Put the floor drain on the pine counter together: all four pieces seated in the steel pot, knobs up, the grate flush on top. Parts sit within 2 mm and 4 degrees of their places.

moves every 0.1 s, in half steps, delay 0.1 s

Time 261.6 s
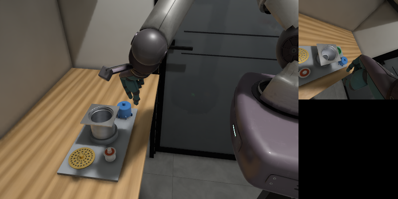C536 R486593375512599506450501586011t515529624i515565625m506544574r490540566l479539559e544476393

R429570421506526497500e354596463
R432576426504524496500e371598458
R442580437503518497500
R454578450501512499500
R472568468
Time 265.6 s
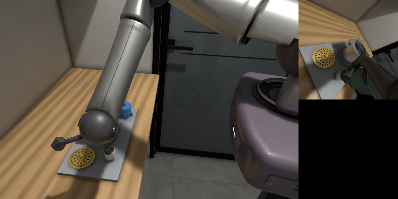C536 R469623355516598507467499595002t516535624i516559625m506544570r490540562l479540555e503510381

R498398507500496500500e537424512
R497386517500492500500e551418518
R488386539500486500500
R479398562500480500500
R469424586500476500500
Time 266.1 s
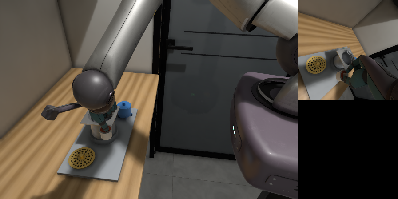C536 R467600361515598508460499592002t515535624i516559625m506544568r490541561l479541554e515492385

R464452601500472500500
R465486600500472500500
R471512586501472501500e539508535
R479526556501474501500e522520529
R491530531501478501500
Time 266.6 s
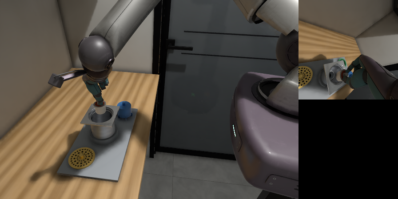C536 R459596380514598511444499583002t515535624i516559625m506544568r490541561l479541554e525487391

R498520510
hold
R501500499500498500500
hold
hold
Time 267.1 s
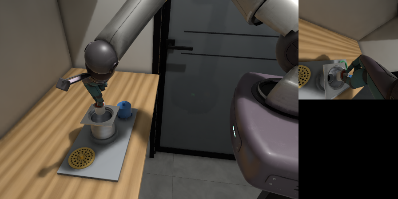C536 R458599382513598512437499578002t515535624i516559625m506544568r490541561l479541554e527490394

R501514501
R501528501
R501546501
R501554499
R501560499e479548509
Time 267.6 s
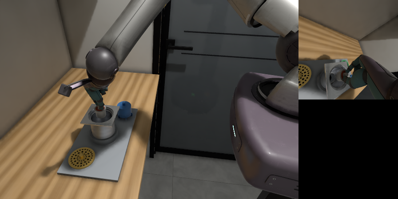C536 R458606383513598512437499578002t515535624i516559625m506544568r490541561l479541554e524495394

R503560500
R503556500
R503550500
R503540497
R503528500
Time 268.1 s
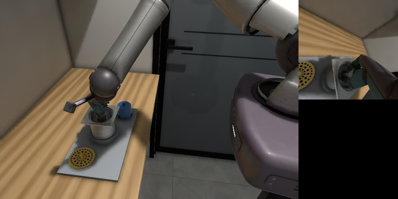C536 R458617383513598512437499578002t515535624i516559625m506544568r490541561l479541554e520503395

R501520499t501505499m500500499r500501499
R500514500
R501510499
hold
hold
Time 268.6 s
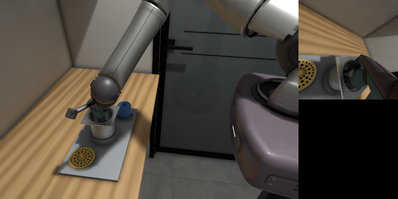C536 R458622383513598512437499578002t516535624i516559625m506544567r490542560l479541554e519506395

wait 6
Rt501503499i500497499
Rt501500500i500499500
Rt500498500i500502500
Rt500498500i500503500
R501500499
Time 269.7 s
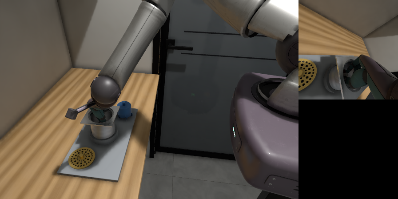C536 R458622383513598512437499578004t516533625i516560626m506544567r490542560l479541554e518507395

hold
R501490499t499499500m500500502r500500502l500499502
R503474500l500498503
R503446500m500500502e520466503
R503418500m500500502r500500502l501499502
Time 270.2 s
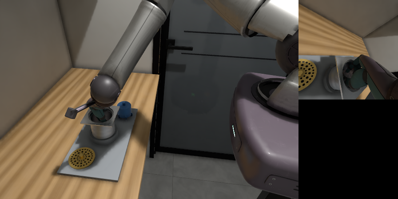C536 R458620382513598512437499578006t515532624i516562626m506544569r490542561l478539556e519505395

R505398509m500500502l501500502
R517396523m500500502r500500502
R530424549m500500502r500500502e568436510
R547470577m500500502l500500501e572470526
R555516597m500500502r500499501
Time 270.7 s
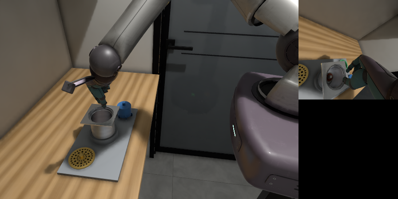C536 R461601386513598512437498578007t515532624i516562626m506544571r490542564l479539559e529490395

R557542603m500500502
R555554594r500499501
R548558579e540536536
R537554559
R523544539
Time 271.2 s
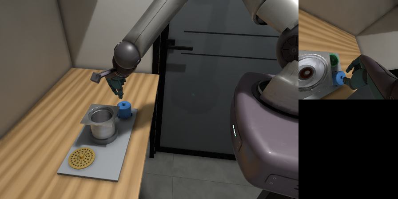C536 R473610408513598512437499578006t515532624i516562626m506544574r490540566l479539559e543495404

R514528520
R506514506
hold
hold
hold
